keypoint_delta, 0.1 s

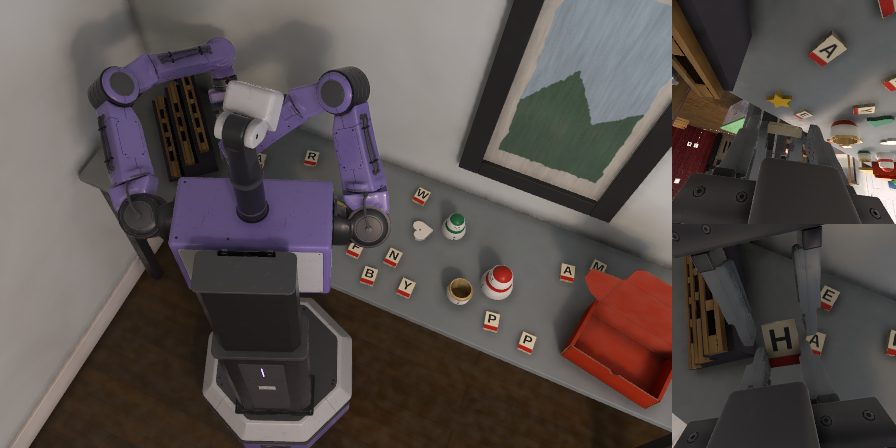R -240 1452 1029, -15 78 61, 97 0 24, 35. L -249 1441 1064, 15 79 -60, 97 0 24, 53. Base. Camera 1595, 2 88 48, 100 -2 0

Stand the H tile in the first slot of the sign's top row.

R500500500533500508466500492 L500500500461500491539500510 B500500500
